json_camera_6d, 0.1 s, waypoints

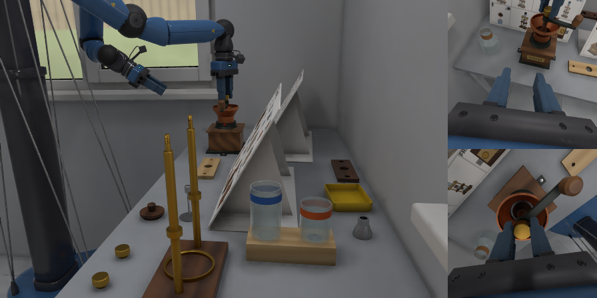R 5 -191 1339, 3 96 29, -67 23 -71, 27. L -231 -222 1388, 83 51 20, -2 38 -92, 38. Base. Camera 397, -3 -96 -28
{"right": {"position": [0.005, -0.191, 1.339], "rotation": [0.746, 0.168, -0.644, -0.665, 0.233, -0.709], "gripper": 0.027}, "left": {"position": [-0.231, -0.222, 1.388], "rotation": [0.551, -0.767, -0.328, -0.017, 0.383, -0.924], "gripper": 0.038}, "base": [0.000, 0.000, 0.000]}

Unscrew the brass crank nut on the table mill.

{"right": {"position": [0.005, -0.191, 1.339], "rotation": [0.999, -0.022, -0.034, -0.027, 0.285, -0.958], "gripper": 0.037}, "left": {"position": [-0.231, -0.222, 1.389], "rotation": [0.554, -0.770, -0.316, -0.010, 0.374, -0.927], "gripper": 0.038}, "base": [0.000, 0.000, 0.000]}
